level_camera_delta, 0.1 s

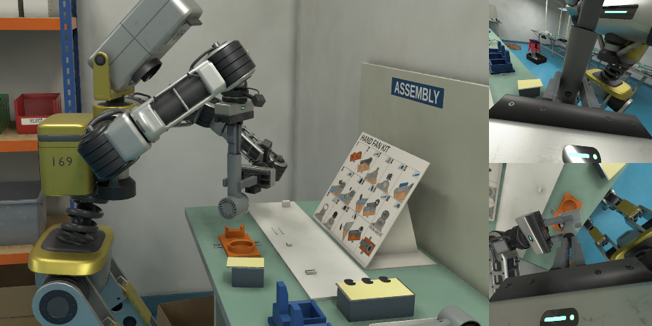R -23 329 1576, -1 100 1, -53 1 -85, 7. L -23 420 1576, -53 -1 -85, -85 0 53, 35. Base. Camera 604, 0 23 97, 100 -1 0

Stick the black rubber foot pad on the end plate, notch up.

R500507500500500500502 L500499500500500500490 B500500500
